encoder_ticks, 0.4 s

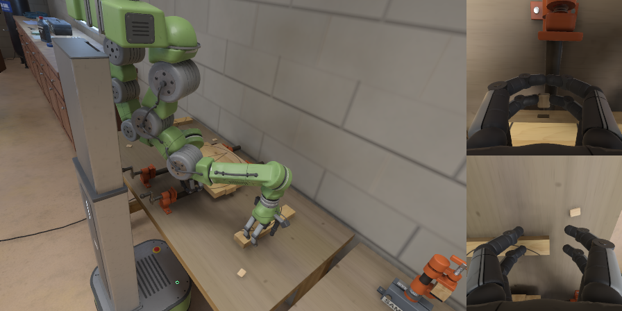R joints 60 -28 61 74 129 136 -111, 255 -497 120, 0 0 -100, -100 -1 0, 65, tips 18 -41 147, 18 41 147, -18 41 146, -18 -40 146. L joints -68 -10 18 99 129 136 107, 207 -110 65, 0 0 -100, -1 100 0, 0, tips 18 8 130, 18 -5 130, -18 -16 131, -18 16 131. Torso joints 803. Base. Camera -280 -864 807, 59 62 -52, 77 -63 13
2728,1729,2741,2887,3518,3592,784,65,18,-41,147,18,41,147,-18,41,146,-18,-40,146,1278,1930,2257,3172,3515,3594,3266,0,18,8,130,18,-5,130,-18,-16,131,-18,16,131,803,0,0,2048

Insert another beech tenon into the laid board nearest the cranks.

2728,1729,2741,2887,3518,3592,784,66,18,-41,147,18,41,147,-18,40,146,-18,-41,146,1312,1944,2260,3155,3515,3593,3232,0,18,8,130,18,-2,128,-18,-12,129,-18,12,129,803,0,0,2048
